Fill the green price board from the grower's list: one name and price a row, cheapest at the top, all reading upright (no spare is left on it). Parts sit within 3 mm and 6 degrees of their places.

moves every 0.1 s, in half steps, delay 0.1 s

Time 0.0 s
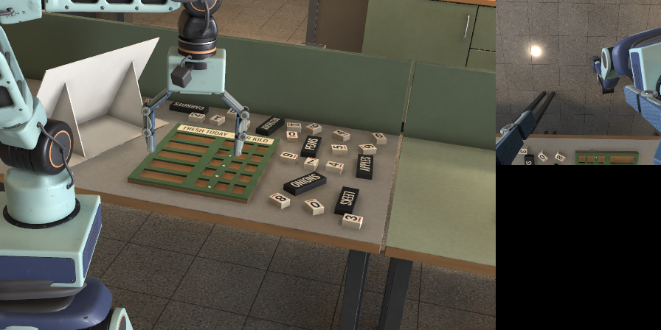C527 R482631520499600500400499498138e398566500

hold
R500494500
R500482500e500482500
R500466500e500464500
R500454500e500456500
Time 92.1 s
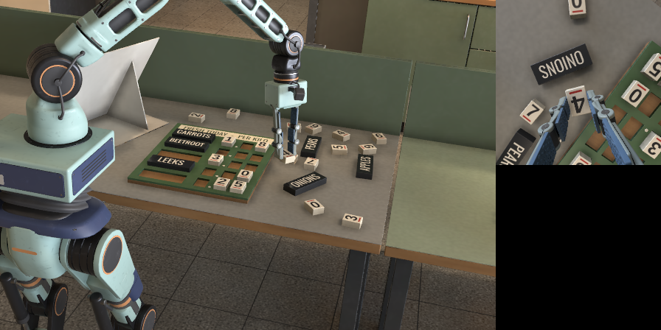C527 R532691654505599486416497446031e468572629

R403500456501554508500
R403500459500554507500
R401498462502554507500
R401498465502552507500
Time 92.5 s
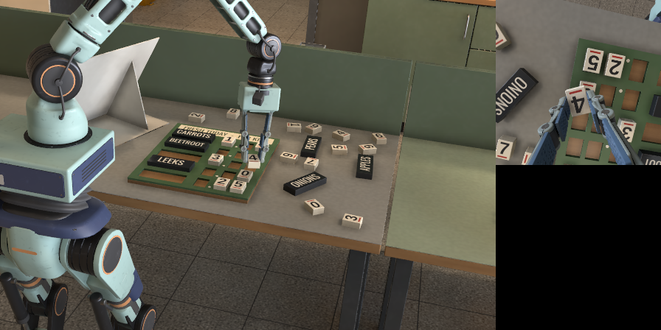C527 R511691644495599487401493485031e459561626

R401498465502550507500
R405502470502546507500
R417508474502532504500
R434514480500516503500
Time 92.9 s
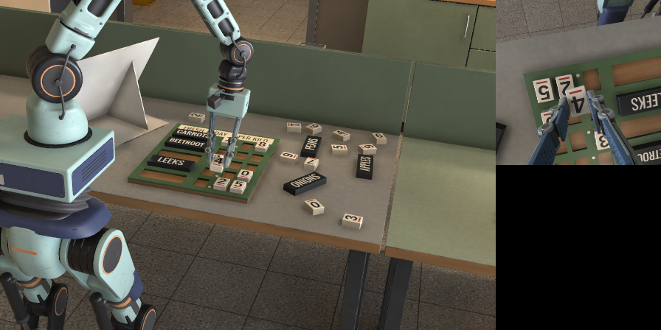C527 R489691637488599493403490520031e449553622

R460522490
R484526495499502502500
R496518499
R498506499
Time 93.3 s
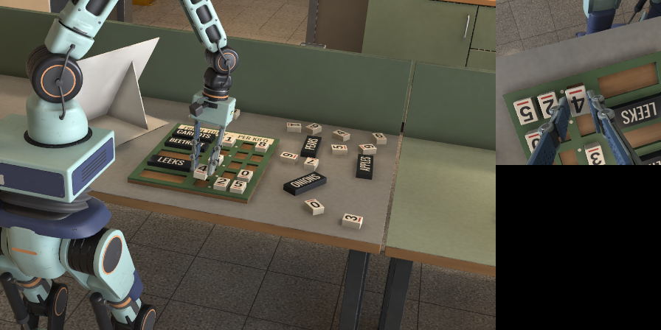C527 R482695635487599493404489525031e447552621

hold
hold
R500512500
R500522500500498500500
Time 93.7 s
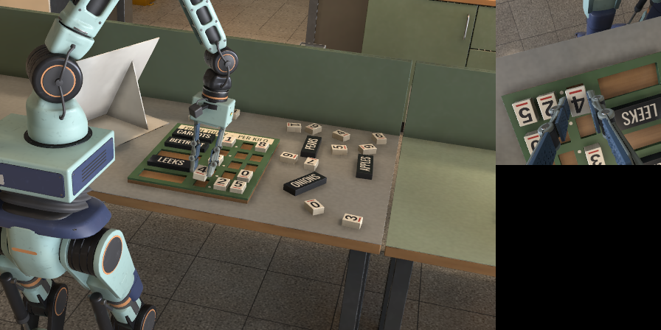C527 R482696635487599493404489525031e448552622

R500520500
R500514500
R501508498498500499500
R502504497495500496500
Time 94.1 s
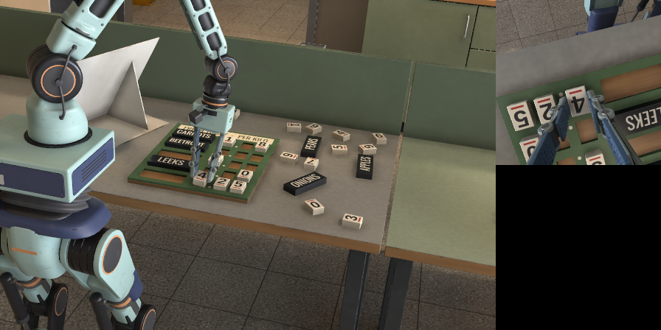C527 R482700635487599493404489524031e451554623

R498504499489500492500
R496508502485500486500
R496508502487500488500
R499506502492500494500
